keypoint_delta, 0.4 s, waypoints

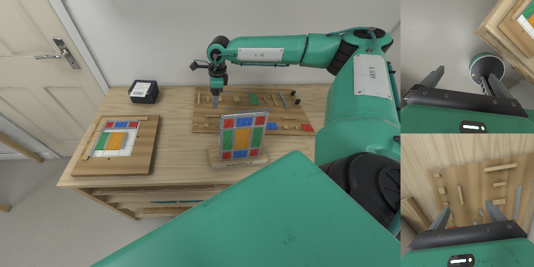R 64 445 548, 0 100 0, 1 0 100, 87. L -509 275 27, 0 100 0, 88 0 47, 110. Base. Head -28 52. Camera 549, 0 79 62, 100 0 0

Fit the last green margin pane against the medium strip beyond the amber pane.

R636502563499501502502500502 L500500500500500500500500500
